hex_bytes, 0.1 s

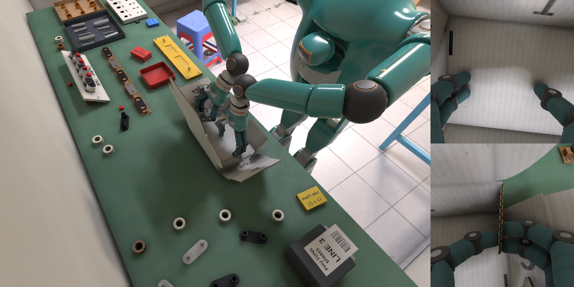R -60 702 615, -54 82 -19, -44 -9 89, 0, tips 0 -10 130, 12 6 130, -12 4 131. L 46 730 517, -16 98 -14, -55 3 84, 81, tips 0 50 146, 12 -47 147, -12 -49 147. Base. Camera 751, 0 82 57, 100 1 0

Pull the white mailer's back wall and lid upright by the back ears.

7E87FC8007F380A802FFF80080080080080080080080080080580080280080080060A80080080080080080080080F7F6800800800
